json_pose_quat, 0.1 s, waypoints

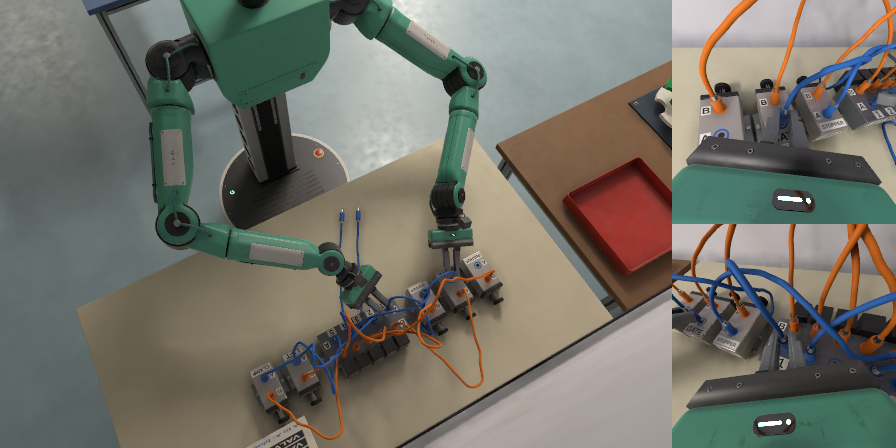R 794 -25 78, 76 39 -52, 46 -89 0, 13. L 792 185 76, 80 -34 -50, -38 -92 1, 13. Base. Camera 1056 -305 1389, -37 20 -91, 47 88 -1
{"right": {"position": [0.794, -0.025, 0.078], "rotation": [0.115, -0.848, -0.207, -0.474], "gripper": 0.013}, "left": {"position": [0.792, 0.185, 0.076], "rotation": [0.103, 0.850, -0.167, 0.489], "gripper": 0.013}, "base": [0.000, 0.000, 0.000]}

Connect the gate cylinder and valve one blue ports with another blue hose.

{"right": {"position": [0.795, -0.025, 0.068], "rotation": [0.112, -0.851, -0.207, -0.469], "gripper": 0.000}, "left": {"position": [0.792, 0.184, 0.066], "rotation": [0.103, 0.852, -0.166, 0.486], "gripper": 0.000}, "base": [0.000, 0.001, 0.000]}
